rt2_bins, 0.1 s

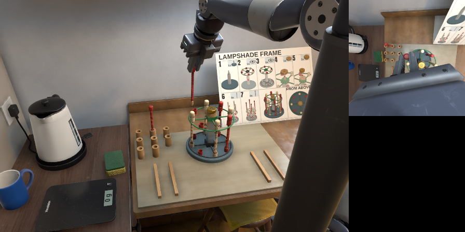R 527 316 309, 35 26 -90, 57 -82 -1, 14. Base. Camera -265 261 623, 84 13 -53, 14 -99 -2

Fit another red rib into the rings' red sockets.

0 128 126 127 128 128 127 255 128 128 128
